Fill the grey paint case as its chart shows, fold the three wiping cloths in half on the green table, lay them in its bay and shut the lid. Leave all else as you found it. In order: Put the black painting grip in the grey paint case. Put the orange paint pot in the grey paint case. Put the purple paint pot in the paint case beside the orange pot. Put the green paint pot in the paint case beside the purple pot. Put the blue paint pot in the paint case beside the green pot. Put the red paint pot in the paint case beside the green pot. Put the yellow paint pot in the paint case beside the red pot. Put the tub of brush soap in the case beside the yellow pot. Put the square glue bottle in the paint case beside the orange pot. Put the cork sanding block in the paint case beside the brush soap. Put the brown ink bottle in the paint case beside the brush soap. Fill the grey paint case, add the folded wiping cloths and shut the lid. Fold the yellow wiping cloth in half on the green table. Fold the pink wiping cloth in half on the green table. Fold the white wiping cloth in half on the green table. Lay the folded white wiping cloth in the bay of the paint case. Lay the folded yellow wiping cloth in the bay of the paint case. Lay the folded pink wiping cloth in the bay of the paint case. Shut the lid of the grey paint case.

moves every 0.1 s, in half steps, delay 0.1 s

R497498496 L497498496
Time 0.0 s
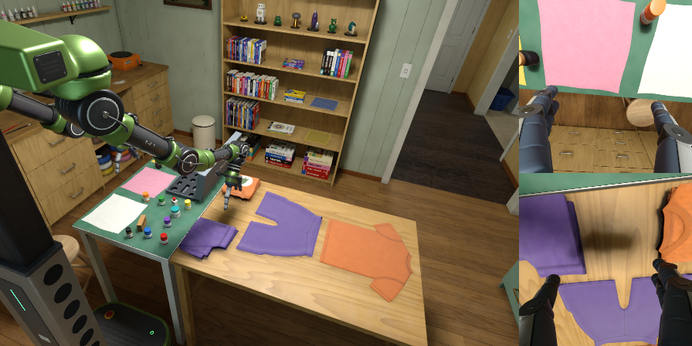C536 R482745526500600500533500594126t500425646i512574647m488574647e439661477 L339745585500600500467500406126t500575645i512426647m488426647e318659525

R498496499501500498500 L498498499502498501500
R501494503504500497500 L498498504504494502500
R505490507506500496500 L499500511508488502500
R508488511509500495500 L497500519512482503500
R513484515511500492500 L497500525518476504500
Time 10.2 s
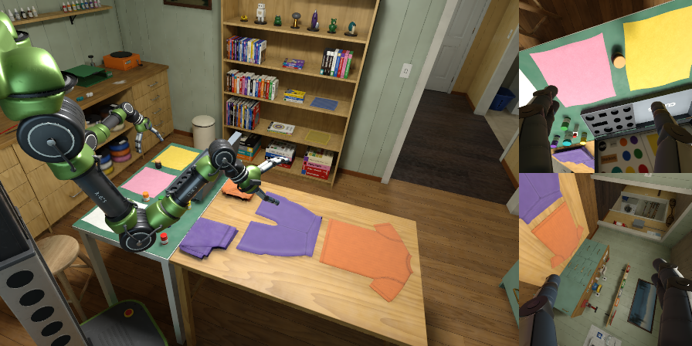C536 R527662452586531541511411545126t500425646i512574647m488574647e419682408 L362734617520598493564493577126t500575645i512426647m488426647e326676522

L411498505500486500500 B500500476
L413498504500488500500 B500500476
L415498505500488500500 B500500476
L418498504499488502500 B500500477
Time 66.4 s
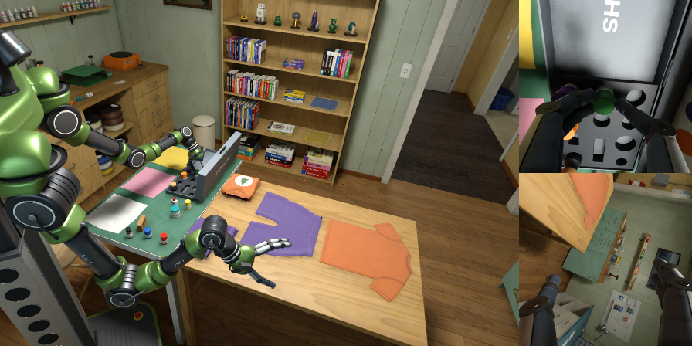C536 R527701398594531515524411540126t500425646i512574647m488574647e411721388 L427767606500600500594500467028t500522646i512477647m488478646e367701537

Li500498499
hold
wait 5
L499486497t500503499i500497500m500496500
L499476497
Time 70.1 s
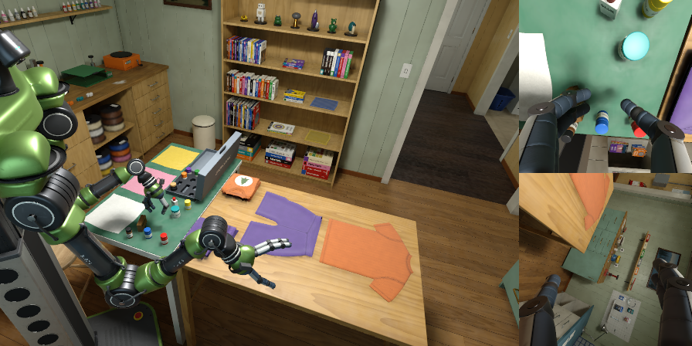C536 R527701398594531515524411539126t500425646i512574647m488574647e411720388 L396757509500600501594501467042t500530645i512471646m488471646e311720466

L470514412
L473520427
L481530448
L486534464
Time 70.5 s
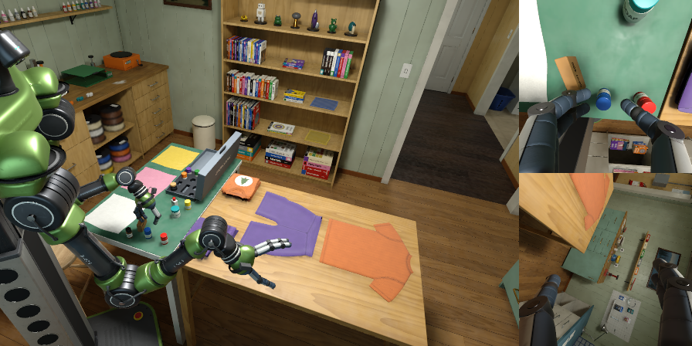C536 R527701398594531515523411539126t500425646i512574647m488574647e411720388 L392759495500600501594501467042t500530645i512471646m488471646e296715467

L492538480
L494540490
L497536496
L498532499
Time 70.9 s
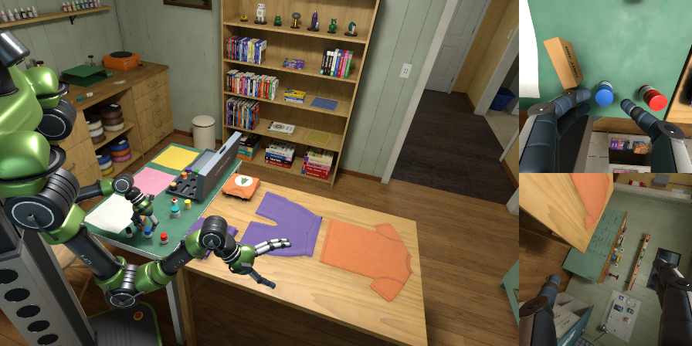C536 R527701398594531515524411539126t500425646i512574647m488574647e411720388 L390764491500600500594501467042t500530645i512471646m488471646e292713469

L498520499
hold
hold
hold
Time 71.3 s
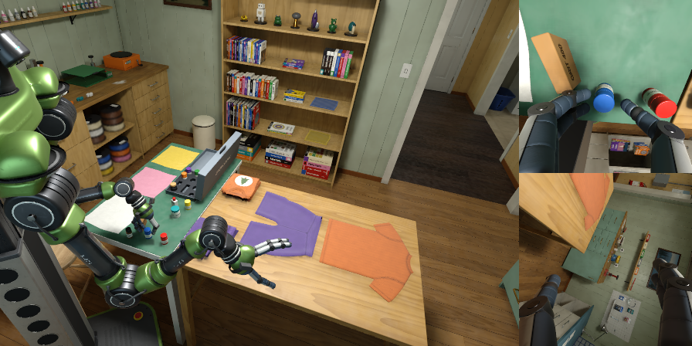C536 R527701398594531515524411539126t500425646i512574647m488574647e411720388 L390768490500600500594501467042t500530645i512471646m488471646e292713469

hold
hold
hold
L497500501
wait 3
Lt500495500i500505500m500504500
hold
Lt500495500i500505500m500504500
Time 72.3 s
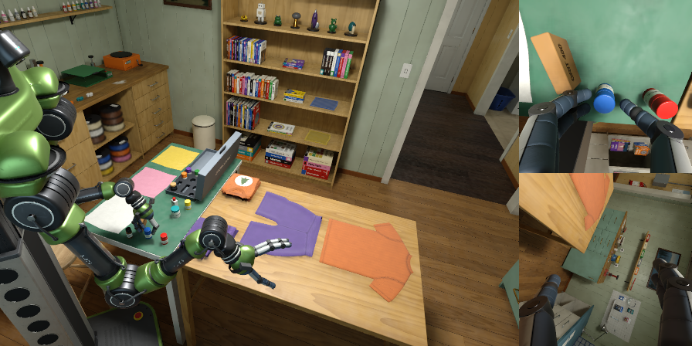C536 R527701398594531515524411539126t500425646i512574647m488574647e411720388 L390769490500600500594500467038t500528645i512474646m488472646e291713469

Lt500495500i500505500m500504500
Lt500495500i500505500m500504500
Lt500495500i500505500m500504500
Lt500495500i500505500m500504500
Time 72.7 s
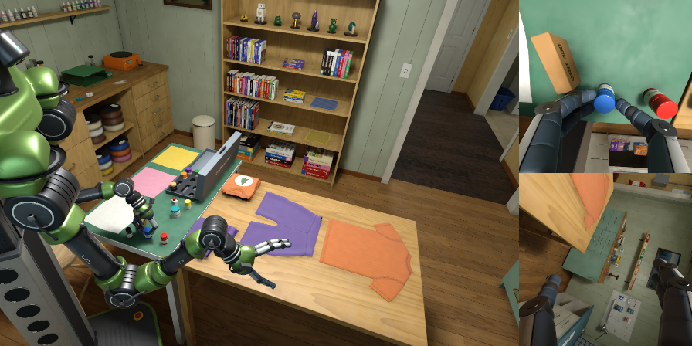C536 R527701398594531515524411539126t500425646i512574647m488574647e411720388 L390769490500600500594500467027t500522645i512479646m488477646e291713469

Lt500499500i500499500m500504500
Lt500501500i500499500m500504501
Lm500504501
Lm500505500
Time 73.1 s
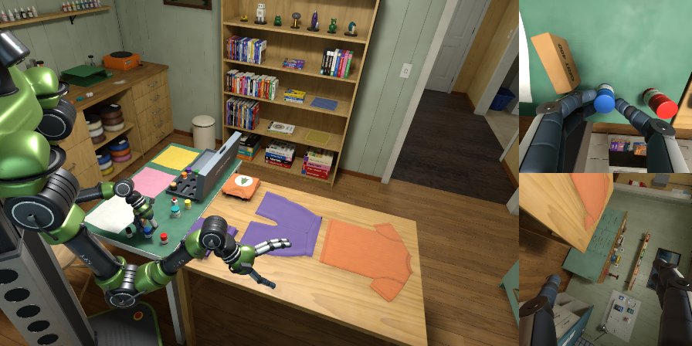C536 R527701398594531515524411539126t500425646i512574647m488574647e411720388 L390769490500600500594500467024t500521646i512479647m488481647e291713469

Li500501500m500506500
Lt500497499i500502499m500502499
Lt500493498i500505499m500503498
Li500504499
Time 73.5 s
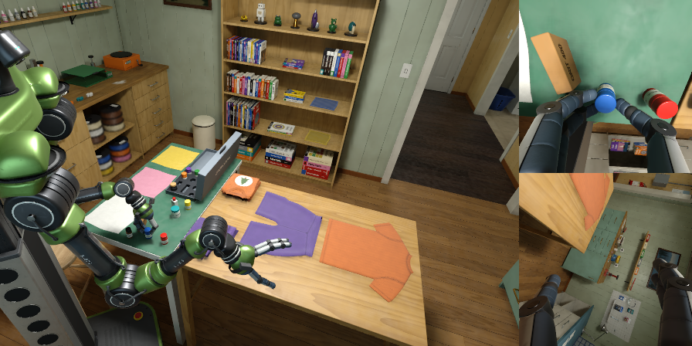C536 R527701398594531515524411539126t500425646i512574647m488574647e411720388 L390769490500600500594500467022t500521646i512480646m488484647e291713469

Lm500504498
Lt500494498i500505498m500505498
Lt500493498i500506498m500506498
hold
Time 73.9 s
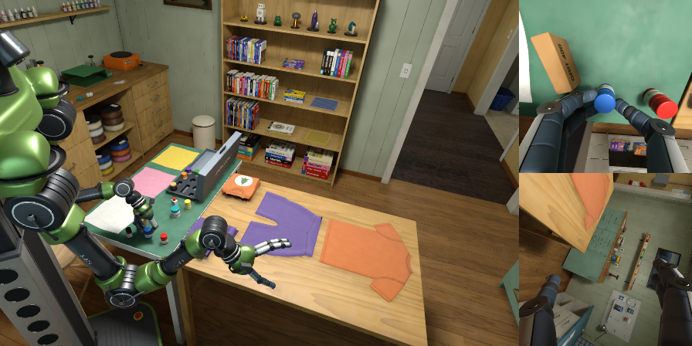C536 R527701398594531515524411539126t500425646i512574647m488574647e411720388 L390769490500600500594500467020t500520645i512480646m488484646e291713469

hold
L497490501
L497480501
L498466499
L498458499
L498450499
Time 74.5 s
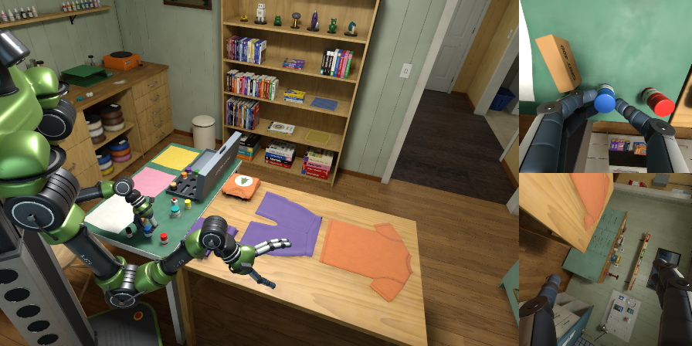C536 R527701398594531515524411539126t500425646i512574647m488574647e411720388 L390766491500600500594500467020t500520645i512481646m488485646e292713469

L499446502
L500446509
L503450517
L507456535
